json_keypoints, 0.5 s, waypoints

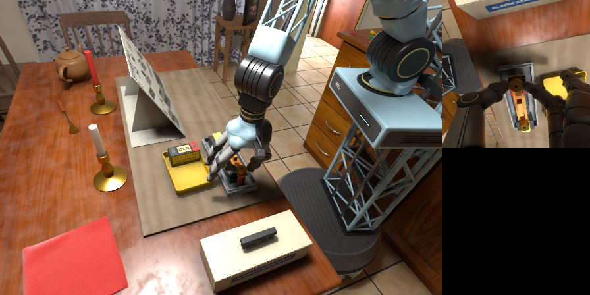R 548 241 104, 1 0 -100, 100 7 1, 26, tips 0 -26 175, 30 95 176, 0 23 178, -30 94 176. Camera 681 741 648, -10 -72 -68, -100 7 7
{"arm": {"points": [546.9, 240.5, 223.9, 524.7, 239.0, 103.8, 570.4, 242.3, 104.0], "thumb": [0.0, -25.7, 175.4], "index": [30.3, 94.7, 176.3], "middle": [0.0, 23.4, 178.0], "ring": [-30.3, 94.4, 175.8]}}

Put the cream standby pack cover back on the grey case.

{"arm": {"points": [546.9, 239.7, 235.7, 519.4, 237.8, 115.6, 575.6, 241.9, 115.9], "thumb": [0.0, -31.2, 175.5], "index": [30.3, 123.5, 158.5], "middle": [0.0, 28.8, 178.1], "ring": [-30.3, 123.4, 158.1]}}
